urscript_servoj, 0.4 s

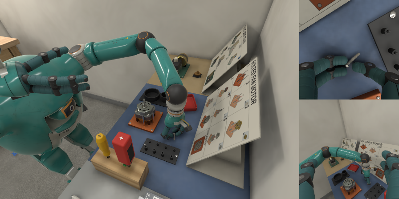R joints 91 77 -1 142 84 -55 144, 386 -55 1213, 53 84 -9, 83 -54 -16, 126, tips 0 -75 146, 12 74 147, -12 74 147. L joints 126 52 -101 81 -73 73 -72, 594 133 800, -1 0 -100, -55 -84 1, 7, tips 0 14 129, 12 -11 130, -12 -11 130. Torso joints 348. Base. Camera 697 -286 1387, -33 68 -66, 92 39 -6
servoj([1.5902, 1.3516, -0.0180, 2.4807, 1.4588, -0.9544, 2.5185]) # right
rq_move(0) # right
set_thumb([0.000, -0.075, 0.146]) # right
set_index([0.012, 0.074, 0.147]) # right
set_middle([-0.012, 0.074, 0.147]) # right
servoj([2.2035, 0.9085, -1.7609, 1.4060, -1.2704, 1.2773, -1.2566]) # left
rq_move(240) # left
set_thumb([0.000, 0.014, 0.129]) # left
set_index([0.012, -0.011, 0.130]) # left
set_middle([-0.012, -0.011, 0.130]) # left
set_torso([0.348])
set_base([0.000, 0.000, 0.0000])

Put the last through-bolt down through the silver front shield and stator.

rq_move(222) # left
set_thumb([0.000, 0.017, 0.130]) # left
set_index([0.012, -0.015, 0.130]) # left
set_middle([-0.012, -0.016, 0.131]) # left
set_base([0.000, 0.000, -0.0001])
